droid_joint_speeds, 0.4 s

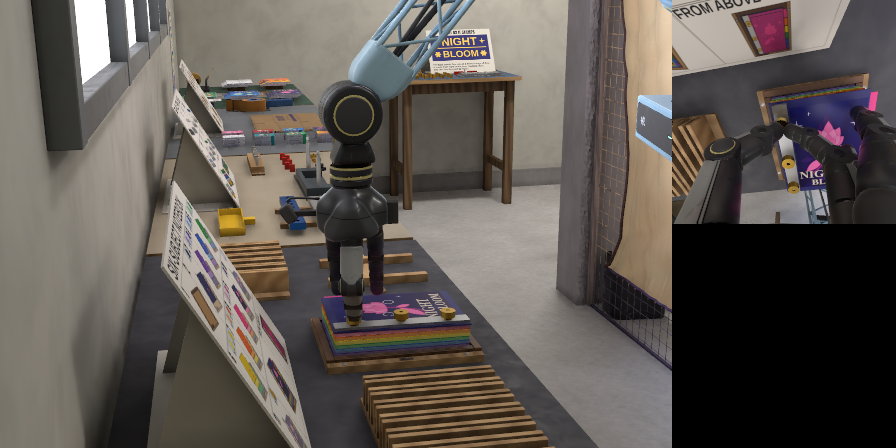R joints -47 53 -21 92 27 40 101, 669 399 88, -1 1 -100, 4 -100 -1, 0, tips 0 -13 173, 30 95 176, 0 10 175, -30 95 176. Torso joints 588. Camera 562 1594 526, 11 -96 -26, -99 -10 -2

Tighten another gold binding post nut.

[-0.28, 0.11, -0.42, 0.00, 0.46, 0.15, 1.54, 1.00, 0.000, 0.000, 0.000, 0.000, 0.000, 0.000, 0.000, 0.000, 0.000, 0.000, 0.000, 0.000, 0.000]
